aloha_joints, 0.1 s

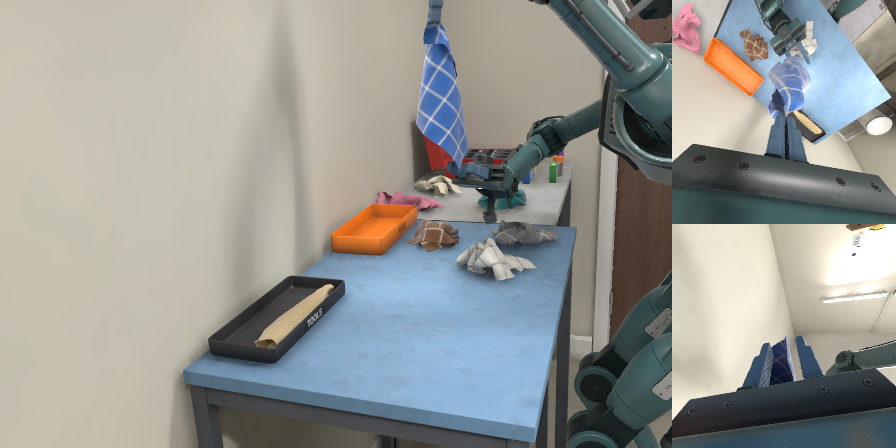R joints 61 26 -94 102 67 33 -6, 418 124 229, 22 90 39, -97 24 1, 33. L joints 140 17 -101 57 124 -113 -107, 465 125 525, 14 0 -99, -49 87 -7, 2. Torso joints 373. Base. Camera 125 1398 499, 40 -87 -28, -92 -40 -7
[2.446, 0.295, -1.766, 1.003, 2.161, -1.967, -1.871, 0.02, 1.071, 0.458, -1.635, 1.787, 1.168, 0.569, -0.101, 0.30, 0.373, 0.000, 0.000, 0.000]

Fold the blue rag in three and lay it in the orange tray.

[2.446, 0.295, -1.766, 1.003, 2.161, -1.967, -1.871, 0.04, 1.068, 0.388, -1.598, 1.744, 1.197, 0.525, -0.124, 0.30, 0.373, 0.000, 0.000, 0.000]
